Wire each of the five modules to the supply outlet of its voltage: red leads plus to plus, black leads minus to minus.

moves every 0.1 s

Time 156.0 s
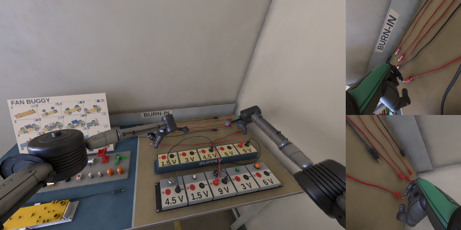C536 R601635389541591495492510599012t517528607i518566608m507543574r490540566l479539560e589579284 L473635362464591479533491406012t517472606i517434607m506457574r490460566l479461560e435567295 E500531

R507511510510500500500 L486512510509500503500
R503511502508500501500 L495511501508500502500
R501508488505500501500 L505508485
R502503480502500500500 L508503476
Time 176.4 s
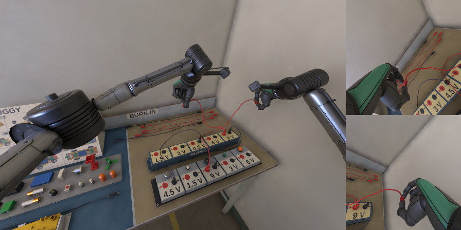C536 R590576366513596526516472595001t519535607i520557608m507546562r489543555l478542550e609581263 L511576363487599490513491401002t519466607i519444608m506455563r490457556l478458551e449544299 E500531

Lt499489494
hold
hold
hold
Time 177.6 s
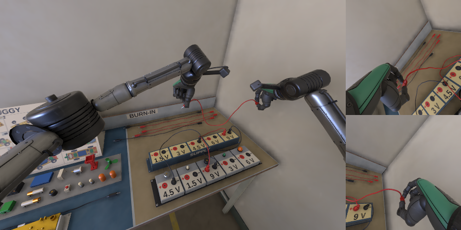C536 R591576365508596527521472594001t520535607i520557608m507546562r489543555l478542550e609582262 L513576364492599490511491401002t519466607i519444608m506455563r490457556l478458551e448546299 E500531

R507502495503507515500 L519503507502503486500
R509503493503508517500 L526503509502503485500
R510504492503508517500 L531504511502503485500
R510505491503509517500 L535504513502503484500t499487493i502512493
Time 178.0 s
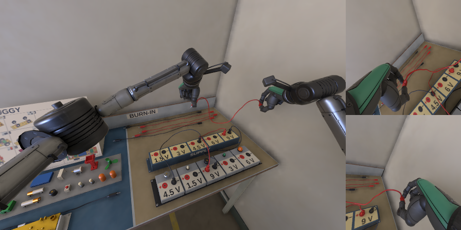C536 R593577364492595530535474590001t520535607i520557608m507546562r489543555l478542550e608586258 L522577367509599492506492401002t519466607i519444608m506455563r490457556l478458551e451549299 E500531

R508505489503509517500 L537505513502503484500t500485491i503514491e515502498
R503507486503508517500 L536507510502503484500t501483490i501515490e511498499
R498511483503508517500 L533509507502503484500t503482488i500517488e506497500
R491520478503508516500 L529517501502503484500t504480487i503519486e498504500
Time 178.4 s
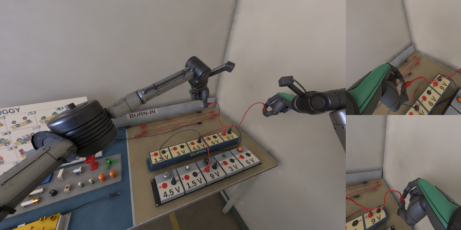C536 R594580358471588537553483583001t520535607i520557608m507546562r489543555l478542550e605593251 L539580372532594494499494400001t516465607i519444609m506455563r490457556l478458551e456549299 E500531

R485527475503508516500 L523523497503503484500t504477485i504521484e491512500
R481535473503508515500t501512493m500499501l501500501 L515532491502503485500
R479541475503507514500t501514492i502486491 L509538488502503486500t505477484
R481547479502506513500t501512493i501488492 L504544488501502488500t505477483
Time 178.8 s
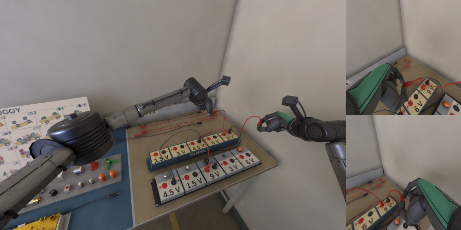C536 R587594348458579545564492576001t520535607i519557608m507545562r489543555l478542551e595605236 L547592370551586495494498400001t516466608i519444608m506455563r490457556l478458551e451558298 E500531

R484548483502505511500t501511494i502490494 L502546490501502490500t504480486i503517488m500500499r499500499
R489547488501504509500 L501545492501502492500t503484489i502513491m500500498r499499498l500500499e490527492
R492543492501503506500i500489493 L500542495501501494500t503488492i502510494e494522493
R496536496500502503500 L500535497500501496500m501500500r500500499l501500500
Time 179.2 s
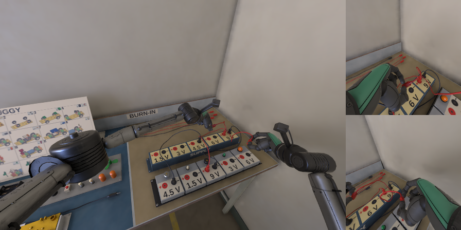C536 R583610343451572548569499572001t519535607i522556608m507545563r489543556l478542551e584611222 L548608367560580495492500400001t516466608i520444608m506455561r489456555l477458550e447569295 E500531

R497529497 L499529498m500500501r500500501
R499521499 L500520499
R499516499t503511494i494490493 L500515500
R500510500 L500510500
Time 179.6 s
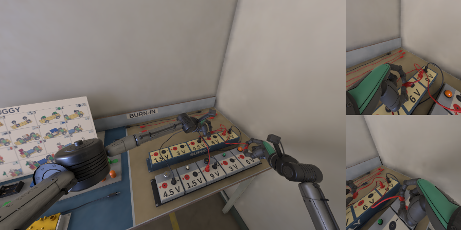C536 R581621342450571549570500571000t518535606i527555608m507545563r489543556l478542551e581612218 L548618366562579495492500400000t516465607i525445609m506455562r490456555l478458550e448574293 E500531

R500505500 L500506500
R500502500 Lt504489494i496510493
Rt502511494i499489494
hold
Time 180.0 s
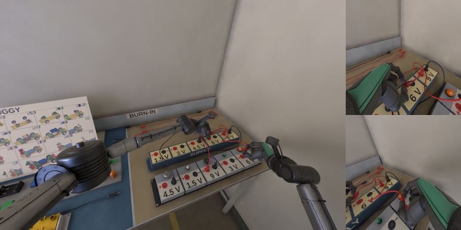C536 R581624342450572549570500571001t520534607i519556608m507545563r489543556l478542551e581612218 L548621366562579495492500400001t518465607i520444609m506455562r490456556l478458550e448574293 E500531

hold
Ri502491495
hold
L500499499
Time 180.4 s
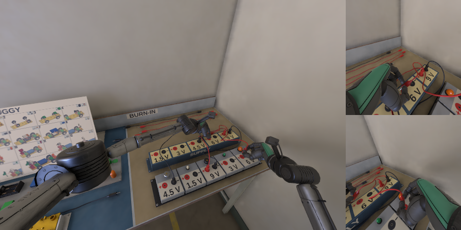C536 R581624342450572549570500571001t520534607i519556608m507545563r489543556l478542551e581612218 L548621366562579495492500400001t519466607i519444609m506455562r490456556l478458550e448574293 E500531

hold
hold
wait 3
R500496500 L500498500
R500491500 L500496500
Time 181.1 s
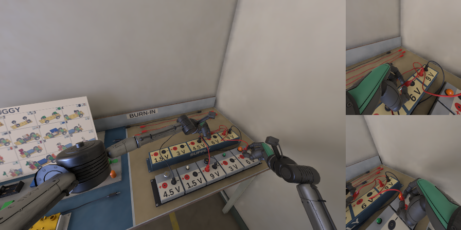C536 R581623342450572549570500571001t520534607i519556608m507545563r489543556l478542551e581612218 L548620366561579495492500400001t519466607i519444609m506455562r490456556l478458550e448574293 E500531

R500486501 L498492501
R499482502 L496490502
R497475505500499498500 L491488505500499501500
R496470509500498497500e512496518 L485486507500498502500
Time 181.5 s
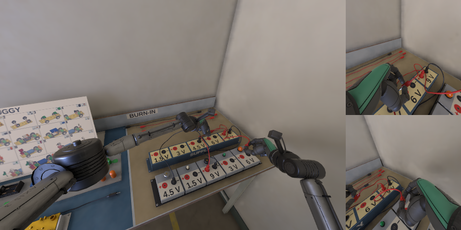C536 R581616343451572549570499571001t520534607i519556608m507545563r489543556l478542551e582612221 L546617367561579495492500400001t519466607i519444609m506455562r490456556l478458550e446573293 E500531

R494469514499497496500 L477485511499496506500
R492471519499497495500 L470486514498494510500
R490474524499498495500 L463488516497493513500e489481507
R489477527499498495500 L459490516497493513500e487481506
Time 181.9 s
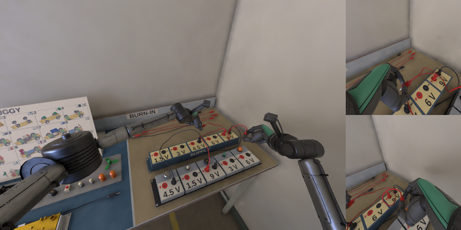C536 R578605350454576546567496574001t520534607i519556608m507545563r489543556l478542551e587610234 L534612372552586497500497400001t519466607i519444609m506455562r490456556l478458550e442567295 E500531

R488482529499498495500 L456491514498493513500t501487493e485483504
R488485531499498495500 L455493511498493513500t500488493e484486502
R487488532499497495500 L454494507498492513500
R486491533499497495500t500513493i502488493 L453496504497492512500t501486492i502512492
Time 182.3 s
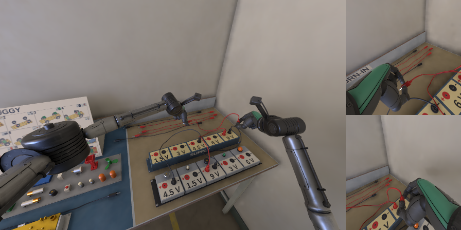C536 R573598363458579543564492576001t520534607i519556608m507545563r489543556l478542551e587606249 L515609377536593499511495401001t519466607i519444609m506455562r490456556l478458550e435561296 E500531

R486494535499498495500t500516491i502486491 L454497500497493512500t501487493i502511493
R485496536499498495500t500518489i503484489 L454499497497493513500t501485491i503513491
R485498536499498495500t501520487i503482487 L454502494498493513500t501483489i502515489e481492498
R485501536499498495500t502522486i503480485 L455504492498492513500t502481488i503517488e481491497
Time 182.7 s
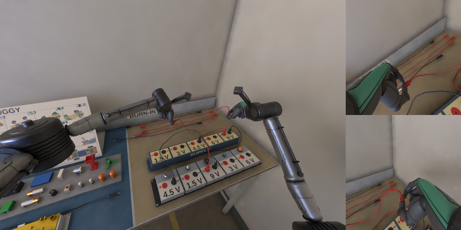C536 R567597377462583540560489579001t519534607i519557608m507545563r489543556l478542551e584601264 L496609375519598498522494403001t519466607i518444609m506455562r490456556l478458550e427559295 E500531

R485505536500498495500t502523485 L455507491497492513500t502479486i505519486
R485508536500497495500 L457510490497492514500t502477484i505520484
R486512535499497495500 L458515489497492514500
R486514534499498495500 L460519489497492514500
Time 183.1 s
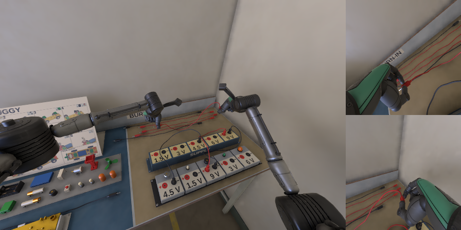C536 R561600392467586538556486581001t519535607i519557608m507545563r489543556l478542551e578595275 L477613371501600496534496406001t519466607i518444609m506455562r490456556l478458550e420557293 E500531

R487517531499498495500 L463524489497492514500
R487518528500497495500 L466526490497492513500t501480487i504517488e498504498
R490517523500497495500 L472528492498494511500t500485490i503513491m500500499r500500499e499505498
R492514518500498495500 L478527494499496507500t500488493i502510494e499507498
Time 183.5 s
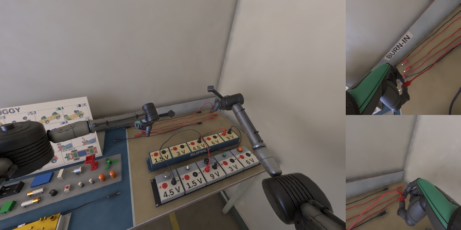C536 R556606403472589535552483584001t519535607i519557608m507545563r489543556l478542551e572589283 L463624367485598492544499410001t519466607i518444608m506455562r490456555l478458550e419559292 E500531

R494512512499498496500 L485527495
R496508509499499497500 L489524497500500501500m500500501
R497505506500499498500t502521486i504481486 L493522498
R498503503t501517489i503484489m500501499l500501499 L495519498
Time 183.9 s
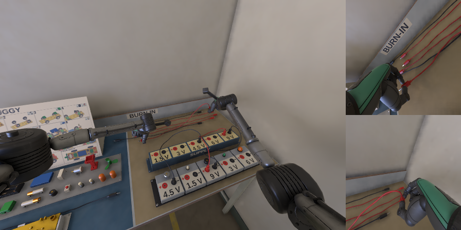C536 R554610407475591534549482585001t519535607i519557608m507545563r489543556l478542551e569586286 L457634366482598491546500411001t519466607i518444608m506455562r490456555l478458550e418563291 E500531

R500502501t500512493i502488493r500501499 L498514499
Rt500511494i502490494 L500509499
L500504500
Rr500499500l501499501 L500501500
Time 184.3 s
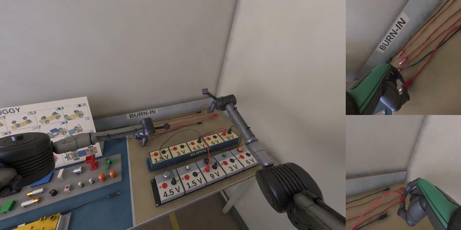C536 R554611408476591534549481585001t518535607i520557608m507546562r490544555l478543550e569585287 L457639365482598491546500411001t519466607i518444608m506455562r490456555l478458550e418565290 E500531

hold
hold
hold
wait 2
Lt499488492r500500501
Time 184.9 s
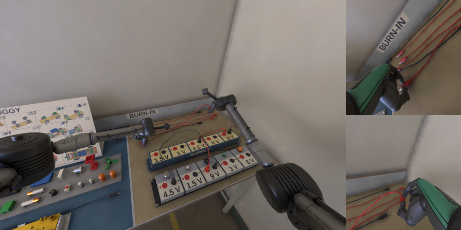C536 R554611408476591534549481585002t518535607i519557608m507546562r490543555l478542551e569586287 L457639365482598491546500411001t519466607i518444608m506455562r490456555l478458550e418565290 E500531

Lt499491495i501507496
Lt500497499i501503499r500500499
Lt501501500i500499500r500500499
Lt501502500
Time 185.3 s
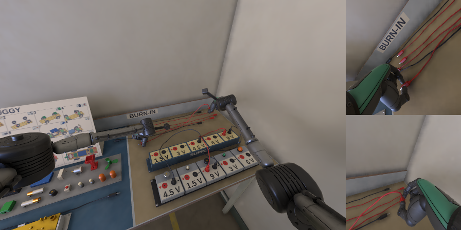C536 R554611408476591534549481585002t518535607i519557608m507546562r490543555l478542551e569586286 L457639365482598491546500411002t519466607i519444609m506455562r490457555l478458550e418565290 E500531

Lt501503500i500498500
Lt500505500i499494500m500501503r500502502l500502502
Lt499507500i499491499m500502507r500501503l500501503
Lt499503499m500502507r500502507l501502506
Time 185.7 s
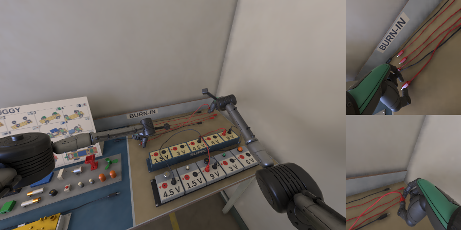C536 R554611408476591534549481585002t518535607i519557608m507546562r490543555l478542551e569586286 L457639365482598491546500411011t518473607i518436608m506457567r490458558l478459553e418565290 E500531

Lt499501499m500501507r500502506l501501503
Lm500500505r500500502l501502503
Lr500500502l501501503
Lr500500502
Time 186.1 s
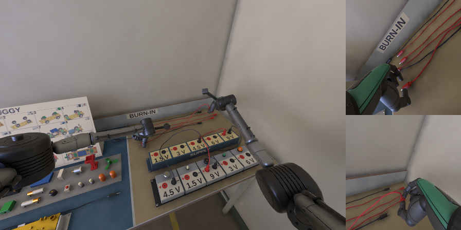C536 R554611408476591534549481585002t518535607i519557608m507546562r490543555l478542551e569586286 L457639365482598491546500411012t518472606i518434608m506457573r490459563l479461557e418565290 E500531

L500500500499500501500l500500502
L501499500496499503500m500500501r500500502
L502497500493499505500r500500502l500500501
L502495501491500505500
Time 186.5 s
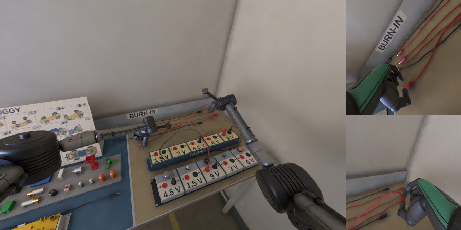C536 R554611408476591534549481585002t518535607i519557608m507546562r490543555l478542551e569586287 L457638365478596484546496411012t518472606i518434608m506457574r490459565l479461559e421565292 E500531

L501496501490500506500
L501496501490499506500
L501497500491499506500
L501497500494500504500
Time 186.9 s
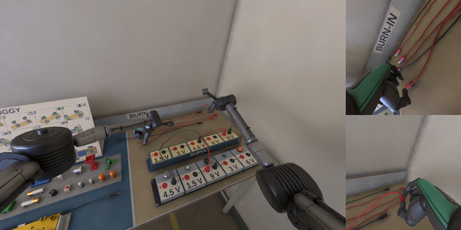C536 R554611408476591534549481585002t518535607i519557608m507546562r490543555l478542551e569586286 L457637365471591471547488413012t518472606i518434608m506457574r490459566l479461559e429565294 E500531

hold
L500499500
hold
hold
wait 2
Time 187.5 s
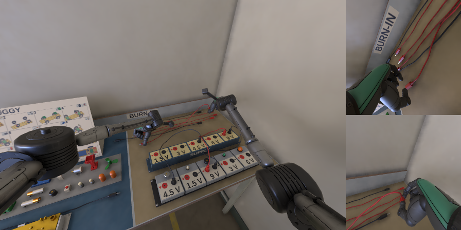C536 R554611408476591534549481585002t518535607i519557608m507546562r490543555l478542551e569586286 L457637365470591470547487413012t518472606i518434608m506457574r490459566l479461559e431564295 E500531

L502500498502503496500
L504502496503505493500
L503506496502504495500
L502510498501502498500e498501499
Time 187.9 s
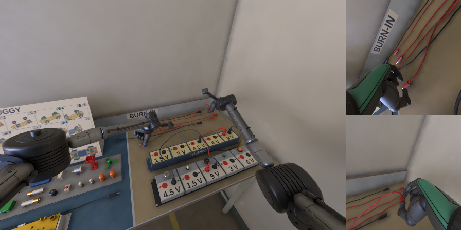C536 R554611408476591534549481585002t518535607i519557608m507546562r490543555l478542551e569586287 L459638364474593474542487410012t518472606i518434608m506457574r490459566l479461559e426565293 E500531

L502509500
Rt502510494i501489493m500499501 L502505501
L501502500
hold
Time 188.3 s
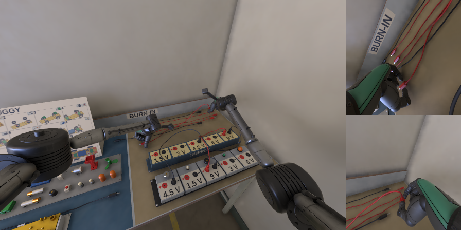C536 R554611408476591534549481585001t519534607i518556608m507545562r490543555l478542551e569586286 L459640364474593475542487410012t518472606i518434608m506457574r490459566l479461559e427565293 E500531

hold
hold
Lt500496500i500504500
Lt500495500i501505500
Li501505500
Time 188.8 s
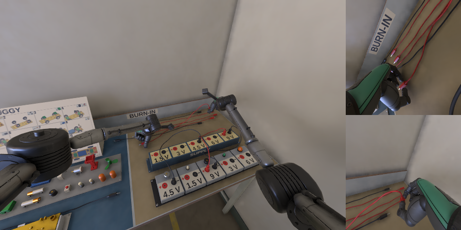C536 R554611408476591534549481585001t519534607i518556608m507545563r490543555l478542551e569586286 L459640364474593475542487410009t518470606i518436608m506457574r490459566l479461559e427565293 E500531

Li501505500
Lt500499500i500505500
Lt500498500i500505500
Lt500497500i500505500
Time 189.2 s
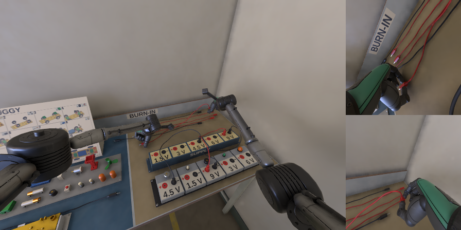C536 R554611408476591534549481585001t519534607i519556608m507545563r490543555l478542551e569586287 L459640364474593475542487410003t518467606i518442608m506457574r490459566l479461559e427565293 E500531

Lt500500499i500501499
Lt500497498i501503498m500500499r500500499l500499499
Lt500494497i501506496m500500497r500500497l501500497
Lt501493497i502507496l501500497
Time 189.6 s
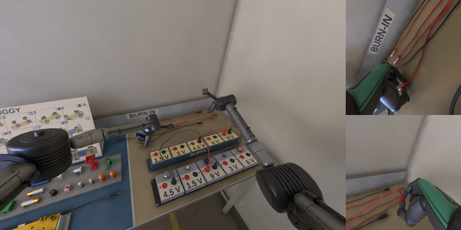C536 R554611408476591534549481585001t519534607i519556608m507545563r490543555l478542551e569586286 L459640364474593475542487410002t518467606i519443608m506457574r490459565l478461559e427565293 E500531

Li501507497m500500497r500500497l501499497
Lt500496498i500504498m500500497r500500497l501499498
Lt500497498m500500497r500500497l500500498
L500500500499500502500m500500497r500500497l500500498
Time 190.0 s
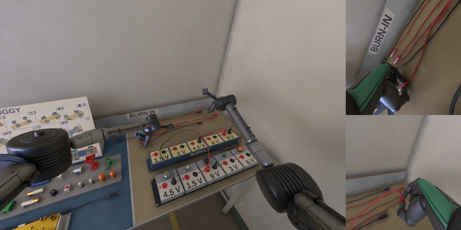C536 R554611408476591534549481585001t519534607i519556608m507545563r490543555l478542551e569586287 L459640364474593475542487410001t518466606i518443608m506457569r490459561l479460555e427565293 E500531

L501500500497501508500m500500497r500499498
L501500501495502514500l500499499
L502500501495502518500t500496498m500499498r499499499
L502500501496502519500t500495498i501505498m500499498r499499498l500499499
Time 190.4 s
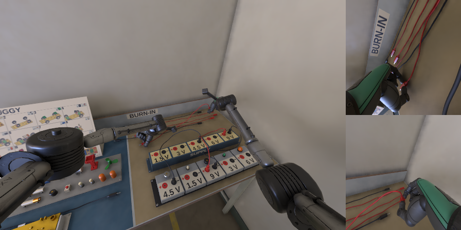C536 R554611408476591534549481585001t519534607i519556608m507545563r490543555l478542551e569586287 L459640364459586470542489410001t518466606i518443608m507456566r490459559l479460553e437566295 E500531

L502500501497502519500i501506497m500499498l500499499
L502500501498502519500t501494497i502507496m500499498r500499498l500499499
L502500501499501520500t501493496i501508496l500499499
L502500500500501518500t501492496i501508496r500499499
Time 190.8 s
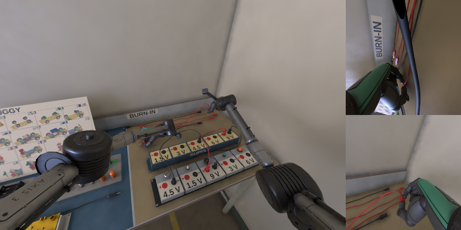C536 R554611408476591534549481585001t519534607i519556608m507545563r490543555l478542551e569586287 L459640365437571468542496410002t517466606i519443608m507455563r490457557l478458552e454569295 E500531

L502500500500501511500
hold
R499499500 Lt501493497
Lt501496498i501505497m500500499
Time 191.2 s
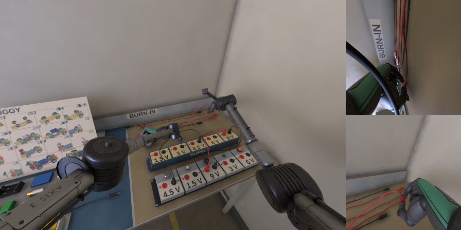C536 R554611408476591534549481585001t519534607i519556608m507545563r490543555l478542551e569586287 L459640365431564468542500409002t517466606i518443608m507455563r490457556l478458551e461571293 E500531

Lt501497499i501504498m500501500
Lm500500501r500500501l501501501
L500499500t501494497i501507496m500500502r500501501
L500497500t502490495i502510494
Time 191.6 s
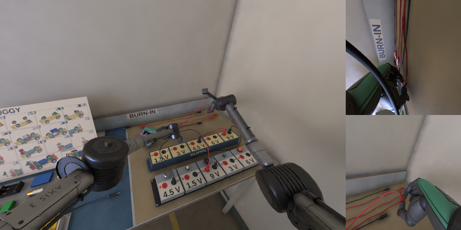C536 R554611408476591534549481585001t519534607i519556608m507545563r490543555l478542551e569585287 L459640365431564468542500409002t517466606i518443608m507455564r490457557l478459552e461571293 E500531

L501494500t502487493i503513492m499500500r500500499e495501501
L501491500t501490495i502510494m500500499l500499499e494501501
Rt500511495 L502488500r500499499e493500502
L503484501r500499499e493497503
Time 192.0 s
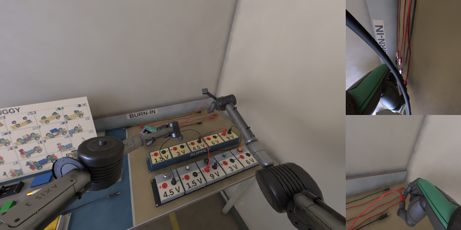C536 R554611408476591534549481585001t519534607i519556608m507545563r490543555l478542551e569585287 L459637365431565468542500409002t518466606i518444608m506455564r490457557l478458551e458571293 E500531

L502487500m500500499e494498503
L501493500
hold
hold
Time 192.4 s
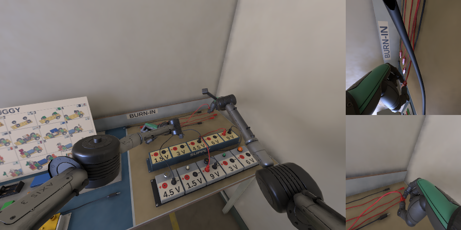C536 R554611408476591534549481585001t518534607i519556608m507545563r490543555l478542551e569585287 L460633365431565468542500409002t518466606i518444608m506455563r490457556l478458551e457570294 E500531

hold
L502495500
R500499499 L503491501
R501497499 L505486502500500499500
R502496498 L506484502500500498500
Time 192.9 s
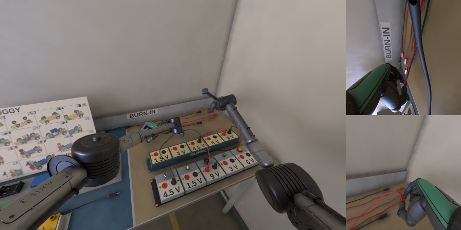C536 R554610407476591534549481585001t518534607i519556608m507545563r490543555l478542551e569586286 L461630365431565468542500409002t518466606i518444608m506455563r490457556l478458551e457569294 E500531

R503493497500501501500 L509479502501501495500
R505490494500501503500 L511474502502502491500
R507484492501502504500 L514466502502502487500
R510480489501502504500 L518461502502503485500t501488493i502511493
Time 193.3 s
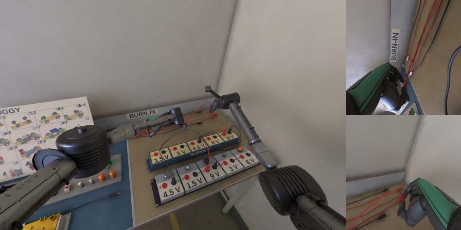C536 R556606406473590535551483584001t518534607i519556608m507545563r490543555l478542551e571587285 L466620367438573471539497408002t518466606i518444608m506455563r490457556l478458551e449564296 E500531

R513475485501502504500 L523456502502503484500t501489494i502510494
R516472482501502504500 L526453502502503483500t502487493i503512492
R519470479501502504500t500512494i502488493 L530452502503503483500t501490495i502510494e492479504
R521469477501502504500t501515492i503486491 L531455501503504483500e496480504
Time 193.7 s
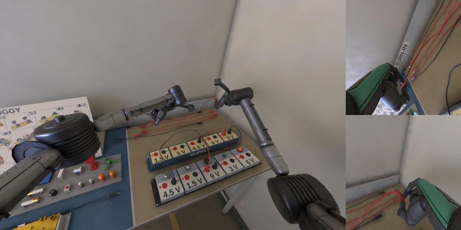C536 R562596399469588537555484582001t518534607i521556608m507545563r490543555l478542551e576589281 L477602368456587477534493406002t518466606i518444608m506455563r490457556l478458551e443556298 E500531

R522470474501502505500t501516491i501485489 L535458501503504482500
R523472472501502505500t502518489i500483488e521504486 L537461502502504481500
R524477469501502505500t503521487i503481486 L541467502502504481500
R525480467501502505500t504523486i504479484 L543473501503504481500
